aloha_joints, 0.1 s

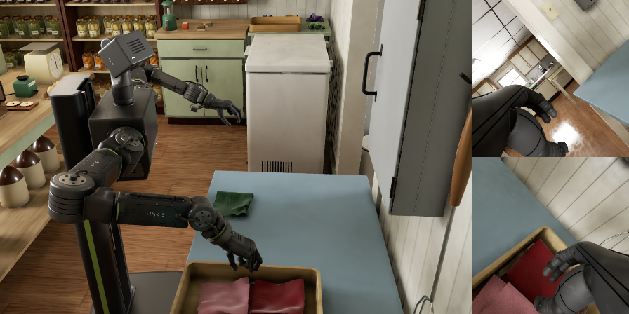R joints 57 109 -70 116 82 -39 19, 396 -490 878, 1 0 -100, 100 -7 1, 28, tips 12 19 104, 20 59 105, 5 59 105, -8 34 55, -18 33 50. L joints 67 111 -83 141 29 -14 59, 406 318 927, 47 -16 -87, -82 28 -50, 34, tips 12 -16 104, 20 -62 106, 5 -63 105, -8 -34 55, -18 -33 50. Torso joints 616. Base. Camera 357 -1388 1675, 3 88 -47, 100 -5 -3
[1.177, 1.945, -1.454, 2.466, 0.509, -0.241, 1.026, 0.42, 0.012, -0.016, 0.104, 0.020, -0.062, 0.106, 0.005, -0.063, 0.105, -0.008, -0.034, 0.055, -0.018, -0.033, 0.050, 0.997, 1.904, -1.218, 2.032, 1.434, -0.689, 0.340, 0.35, 0.012, 0.019, 0.104, 0.020, 0.059, 0.105, 0.005, 0.059, 0.105, -0.008, 0.034, 0.055, -0.018, 0.033, 0.050, 0.616, 0.000, 0.000, 0.000]

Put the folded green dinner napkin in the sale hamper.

[1.176, 1.945, -1.454, 2.466, 0.509, -0.241, 1.026, 0.43, 0.012, -0.016, 0.104, 0.020, -0.063, 0.105, 0.005, -0.063, 0.105, -0.008, -0.034, 0.055, -0.017, -0.032, 0.050, 0.999, 1.904, -1.214, 2.039, 1.444, -0.691, 0.326, 0.35, 0.012, 0.019, 0.104, 0.020, 0.059, 0.105, 0.005, 0.060, 0.105, -0.008, 0.034, 0.055, -0.018, 0.033, 0.049, 0.616, 0.000, 0.000, 0.000]
